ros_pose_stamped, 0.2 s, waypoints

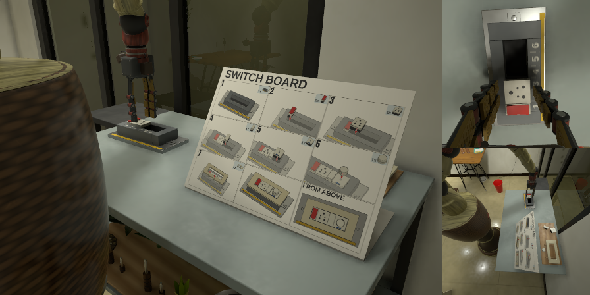R 686 215 86, 0 0 -100, -98 19 0, 56. Base. Camera -180 -470 399, 84 40 -37, 42 -91 0
pose: {position: {x: 0.6864, y: 0.2149, z: 0.0858}, orientation: {x: 0.637, y: -0.771, z: 0.000, w: 0.000}}
gripper: {position: 0.0557}
base: {forward: 0.0000, left: 0.0000, turn_left: 0.000}

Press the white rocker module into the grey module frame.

pose: {position: {x: 0.6950, y: 0.1477, z: 0.0945}, orientation: {x: 0.607, y: -0.795, z: 0.000, w: 0.000}}
gripper: {position: 0.0527}
base: {forward: 0.0001, left: -0.0008, turn_left: 0.000}
